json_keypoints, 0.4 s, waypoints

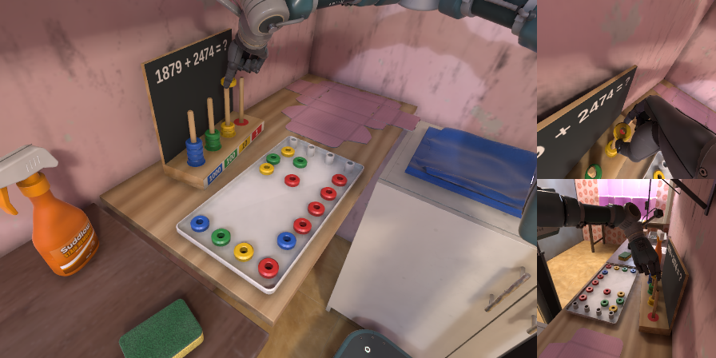R 673 -24 183, 31 21 -93, 55 -84 0, 19, tips 15 23 124, 15 70 125, 6 44 66, -10 41 59, -21 40 53. Camera 170 425 457, 48 -59 -65, -74 -67 6
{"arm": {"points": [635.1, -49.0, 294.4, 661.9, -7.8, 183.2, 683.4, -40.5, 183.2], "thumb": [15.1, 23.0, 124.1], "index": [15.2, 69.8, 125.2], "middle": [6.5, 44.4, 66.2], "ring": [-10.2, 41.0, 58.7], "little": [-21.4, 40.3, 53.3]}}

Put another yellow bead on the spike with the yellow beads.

{"arm": {"points": [638.5, -43.5, 290.5, 669.6, -8.8, 179.3, 682.6, -28.5, 179.3], "thumb": [15.9, 29.0, 123.0], "index": [15.9, 63.7, 124.1], "middle": [6.5, 44.4, 65.8], "ring": [-10.5, 41.3, 58.6], "little": [-20.6, 39.6, 53.4]}}
